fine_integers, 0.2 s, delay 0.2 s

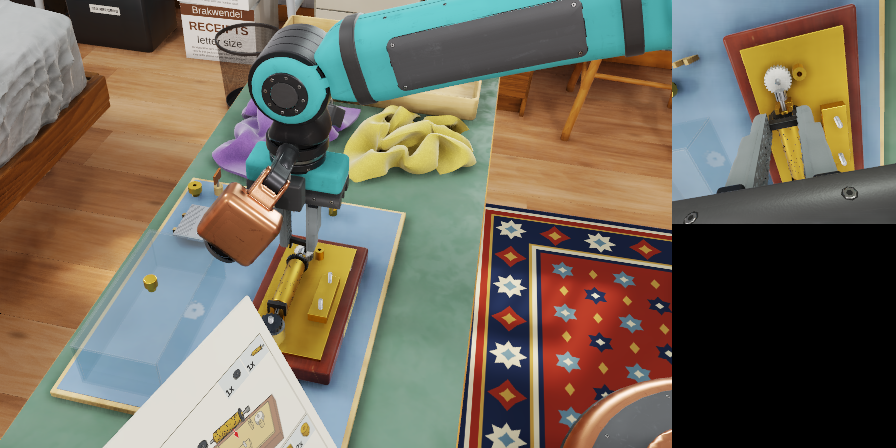R 697 95 93, 0 1 -100, -99 -14 0, 23. Camera 429 680 662, 27 -71 -65, -93 -37 2
69722,9470,9349,-23702,20542,62,2251

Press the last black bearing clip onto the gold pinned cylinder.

69693,9505,8704,-23663,20688,-33,1286
